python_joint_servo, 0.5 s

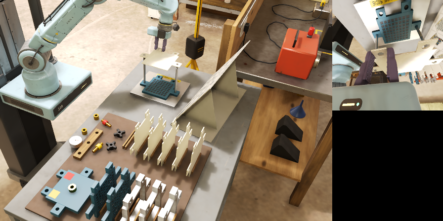R joints -26 39 21 81 -48 86 119, 516 323 191, 1 -21 -98, 100 -1 1, 27. Torso joints 541. Base. Camera 1027 -869 962, -28 69 -66, 91 40 4
arm.servo_j([-0.455, 0.686, 0.369, 1.407, -0.845, 1.495, 2.074])
arm.gripper.move(0.027)
torso.move(0.541)
base.move(0.000, 0.000, 0.000)

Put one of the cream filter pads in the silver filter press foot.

arm.servo_j([-0.447, 0.790, 0.377, 1.498, -0.845, 1.283, 2.235])
arm.gripper.move(0.000)
